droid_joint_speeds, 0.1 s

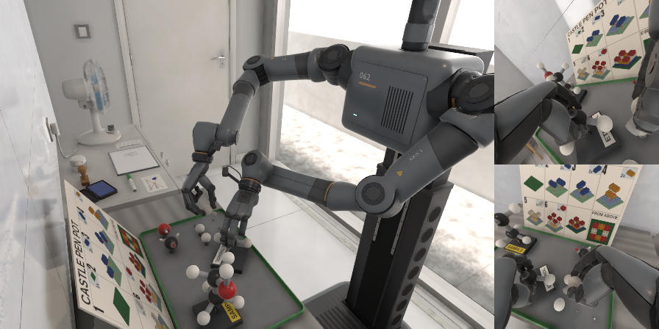R joints 44 73 -68 109 71 -38 62, 550 -196 919, -27 47 -84, 95 -1 -31, 19, tips 17 29 123, 25 65 124, 6 65 124, -14 43 56. L joints 38 -7 -69 64 -16 -105 119, 531 -81 885, 26 13 -96, -65 -71 -28, 30, tips 17 -24 123, 26 -70 124, 6 -72 124, -13 -40 60. Torso joints 742. Base. Camera 838 536 1481, -44 -77 -47, -87 49 2

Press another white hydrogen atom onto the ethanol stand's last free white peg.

[-0.01, -0.01, -0.01, 0.01, -0.05, 0.01, 0.04, 0.96, 0.000, 0.000, 0.000, 0.000, 0.000, 0.000, 0.000, 0.000, 0.000, 0.000, 0.000, 0.000, 0.04, 0.19, -0.07, 0.36, 0.07, -0.06, -0.13, 0.84, -0.009, 0.041, 0.025, 0.005, -0.020, 0.010, 0.000, -0.015, 0.010, 0.000, -0.005, -0.019, 0.007, 0.000, 0.000, 0.00]
